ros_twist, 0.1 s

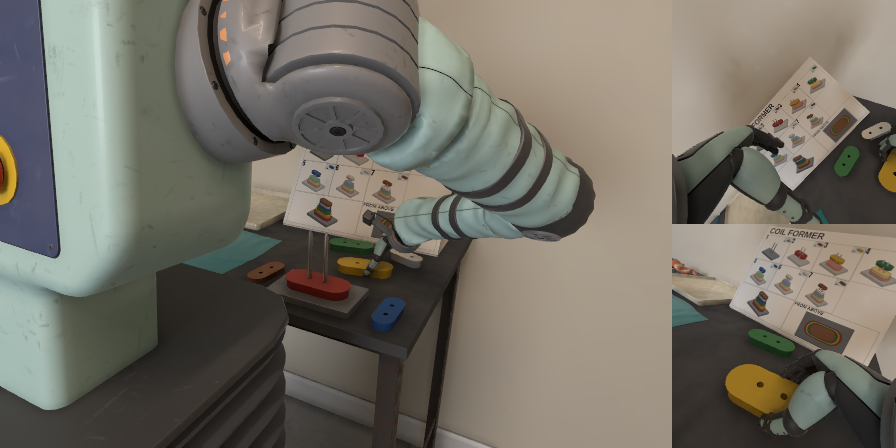R 559 -86 17, -10 49 -87, 98 19 0, 43, tips 12 12 104, 18 69 105, 4 67 105. L 559 52 313, 0 0 -100, -100 0 0, 81, tips 13 10 103, 18 -89 104, 3 -90 105. Base. Camera -226 -372 407, 85 40 -34, 44 -90 3

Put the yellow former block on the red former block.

right_twist: {linear: {x: -0.022, y: 0.007, z: 0.143}, angular: {x: 0.00, y: 0.00, z: -0.04}}
right_gripper: {position: 0.028}
right_thumb: {thumb_x: 0.000, thumb_y: 0.000, thumb_z: 0.000}
right_index: {index_x: 0.000, index_y: 0.000, index_z: 0.000}
right_middle: {middle_x: 0.000, middle_y: 0.000, middle_z: 0.000}
left_twist: {linear: {x: 0.000, y: 0.000, z: 0.000}, angular: {x: 0.00, y: 0.00, z: 0.00}}
left_gripper: {position: 0.081}
left_thumb: {thumb_x: 0.000, thumb_y: 0.000, thumb_z: 0.000}
left_index: {index_x: 0.000, index_y: 0.000, index_z: 0.000}
left_middle: {middle_x: 0.000, middle_y: 0.000, middle_z: 0.000}
cmd_vel: {linear: {x: 0.000, y: 0.000}, angular: {z: 0.00}}
